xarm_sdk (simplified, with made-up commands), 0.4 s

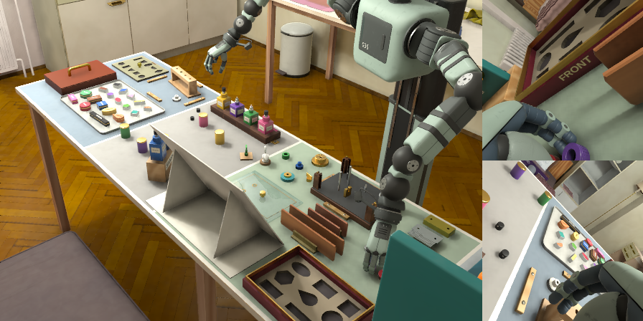R 473 -485 117, 9 -2 -100, 99 -8 9, 24, tips 12 21 105, 20 57 106, 5 58 106, -8 34 55. L 486 541 16, 0 0 -100, -75 -66 0, 20, tips 13 -23 105, 20 -56 105, 6 -55 106, -8 -33 56. Base. Camera 1170 1243 942, -35 -75 -56, -91 42 0
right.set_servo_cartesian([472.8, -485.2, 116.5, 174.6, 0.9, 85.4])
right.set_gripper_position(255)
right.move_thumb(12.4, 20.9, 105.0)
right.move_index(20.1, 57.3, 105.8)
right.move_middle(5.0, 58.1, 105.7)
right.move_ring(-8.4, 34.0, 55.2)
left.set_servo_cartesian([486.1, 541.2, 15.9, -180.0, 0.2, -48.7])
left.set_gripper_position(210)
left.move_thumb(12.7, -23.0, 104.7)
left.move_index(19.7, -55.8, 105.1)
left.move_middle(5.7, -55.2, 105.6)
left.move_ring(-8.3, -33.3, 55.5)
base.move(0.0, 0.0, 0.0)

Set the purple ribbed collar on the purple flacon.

right.set_servo_cartesian([472.8, -485.2, 116.5, 174.6, 0.8, 85.4])
right.set_gripper_position(259)
right.move_thumb(12.5, 20.7, 105.0)
right.move_middle(4.9, 58.5, 105.7)
right.move_ring(-8.4, 33.8, 54.9)
left.set_servo_cartesian([486.2, 541.3, 16.0, -180.0, 0.2, -48.7])
left.set_gripper_position(39)
left.move_thumb(13.5, -33.4, 101.6)
left.move_index(19.8, -52.1, 104.3)
left.move_middle(5.2, -49.5, 103.5)
left.move_ring(-8.3, -34.3, 53.5)
base.move(0.1, -0.2, 0.0)
